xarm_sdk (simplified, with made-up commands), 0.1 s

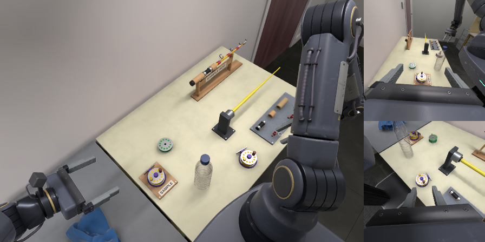R 181 -440 155, 45 50 -74, 75 -66 1, 40. L 456 86 276, -8 -93 -35, -100 8 2, 110. Base. Camera 122 108 882, 41 -40 -82, -73 -69 -2
right.set_servo_cartesian([180.9, -439.9, 154.9, 179.2, -42.6, 49.4])
right.set_gripper_position(310)
left.set_servo_cartesian([456.2, 85.9, 276.1, 176.0, -69.3, -91.0])
left.set_gripper_position(850)
base.move(0.0, 0.0, 0.0)

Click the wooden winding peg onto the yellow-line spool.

right.set_servo_cartesian([180.5, -441.0, 156.2, 179.2, -42.7, 49.4])
left.set_servo_cartesian([456.4, 86.1, 275.9, 176.3, -69.3, -91.2])
base.move(0.2, 0.0, 0.0)
